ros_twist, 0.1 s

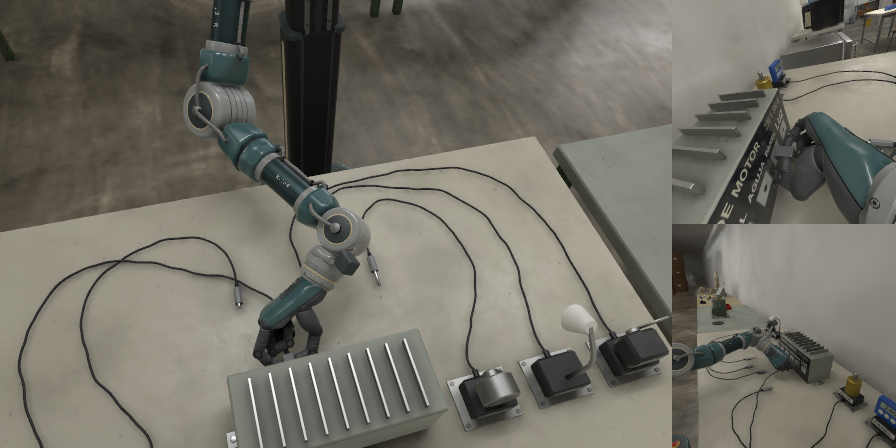R 674 -302 45, 76 -15 -63, -17 -98 2, 5, tips 13 34 105, 18 62 109, 6 45 62, -10 43 56, -22 42 51. Base. Camera 897 -361 807, -49 24 -84, 35 93 6

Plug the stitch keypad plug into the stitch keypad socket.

twist: {linear: {x: 0.000, y: 0.000, z: 0.000}, angular: {x: 0.00, y: 0.00, z: 0.00}}
gripper: {position: 0.000}
thumb: {thumb_x: 0.000, thumb_y: 0.000, thumb_z: 0.000}
index: {index_x: 0.000, index_y: 0.000, index_z: 0.000}
middle: {middle_x: 0.000, middle_y: 0.000, middle_z: 0.000}
ring: {ring_x: 0.000, ring_y: 0.000, ring_z: 0.000}
little: {little_x: 0.000, little_y: 0.000, little_z: 0.000}
cmd_vel: {linear: {x: 0.000, y: 0.000}, angular: {z: 0.00}}
